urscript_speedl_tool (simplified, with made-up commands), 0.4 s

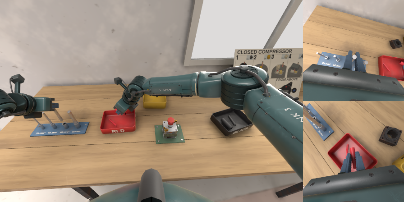R -149 442 423, -50 83 24, 45 2 89, 14. L -410 374 386, -5 71 70, 100 1 6, 10. Base. Head 0 42. Camera 524, 0 67 74, 100 0 0

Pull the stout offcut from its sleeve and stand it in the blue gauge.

right: speedl(in_tool([-0.016, -0.002, 0.023, 0.00, 0.00, 0.00]), a=5)
right: rq_move(254)
left: speedl(in_tool([-0.008, -0.002, 0.008, 0.00, 0.02, 0.00]), a=5)
left: rq_move(255)
set_base([0.000, 0.000, 0.000])
set_head([0.00, 0.00])
